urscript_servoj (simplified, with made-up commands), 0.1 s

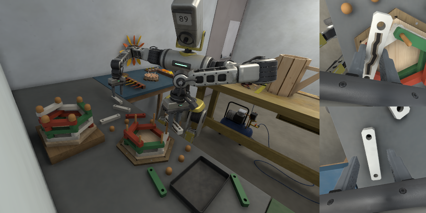R joints 101 112 -114 136 -103 83 -54, 226 -399 65, 0 1 -100, 98 -19 0, 50. L joints 112 38 -112 110 104 -76 -56, 408 136 151, 0 -1 -100, 84 -54 0, 24. Torso joints 433. Base. Camera 956 367 553, -76 -43 -48, -53 84 9
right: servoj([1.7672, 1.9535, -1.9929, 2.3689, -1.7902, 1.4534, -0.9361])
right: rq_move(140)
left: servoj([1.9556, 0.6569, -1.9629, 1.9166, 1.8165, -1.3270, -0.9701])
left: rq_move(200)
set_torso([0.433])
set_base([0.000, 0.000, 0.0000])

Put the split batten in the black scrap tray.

right: servoj([1.7517, 2.0071, -1.9705, 2.3468, -1.7868, 1.4620, -0.9424])
left: servoj([1.9251, 0.7546, -1.9721, 1.8741, 1.7699, -1.3533, -1.2507])
left: rq_move(223)
set_base([0.000, 0.000, -0.0001])
